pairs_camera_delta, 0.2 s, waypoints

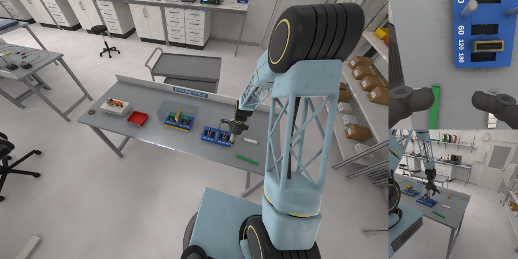R 259 52 969, 1 58 81, 38 -76 53, 43, tips 0 -34 158, 30 122 159, 0 32 160, -30 122 160. Base. Camera 963, 0 -59 -81

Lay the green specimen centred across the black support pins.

position x=+48 y=+39 z=-16 rotation rx=-0.5 ry=+0.9 rz=+1.2 grip=+1 thumb thumb_x=+0 thumb_y=-1 thumb_z=+0 index index_x=+0 index_y=+3 index_z=-3 middle middle_x=+0 middle_y=+0 middle_z=+0 ring ring_x=+0 ring_y=+3 ring_z=-3 | base forward=+0 left=+0 turn_left=+0.0
